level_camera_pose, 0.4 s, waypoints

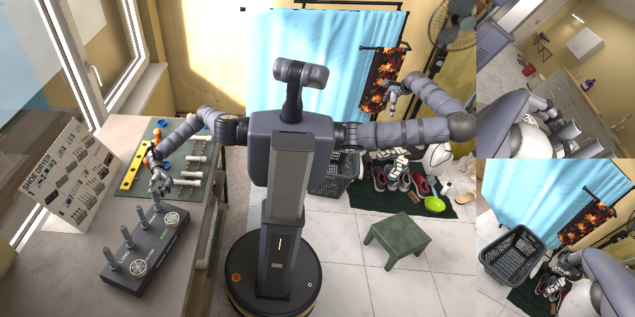R 670 852 1206, 0 100 0, 11 0 99, 96, tips 15 -12 123, 21 106 124, 4 106 125, -13 107 122, -28 104 102. L -334 955 795, -28 0 -96, -96 1 28, 17, tips 23 -30 124, 26 -62 125, 10 -62 125, -10 -43 56, -22 -42 51. Base. Camera 1113, -1 70 72, 100 1 0
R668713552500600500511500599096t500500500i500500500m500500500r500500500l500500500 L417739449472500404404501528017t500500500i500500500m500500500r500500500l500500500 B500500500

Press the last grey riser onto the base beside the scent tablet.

L416739449471500404404500529031t497508500i500492500m500492500r500501502l501501501
